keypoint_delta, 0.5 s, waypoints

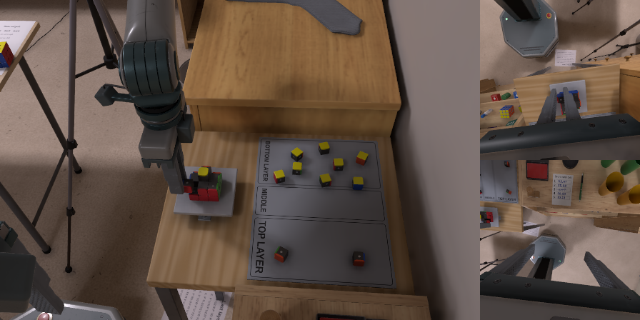R -212 406 102, 0 100 0, -17 0 -99, 128. L -145 660 501, 0 100 0, 9 0 100, 17. Base. Camera 1603, -4 77 64, 100 5 0

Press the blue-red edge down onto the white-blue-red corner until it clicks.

R500500500499500500499500500 L500510501501499493502499509 B500500500
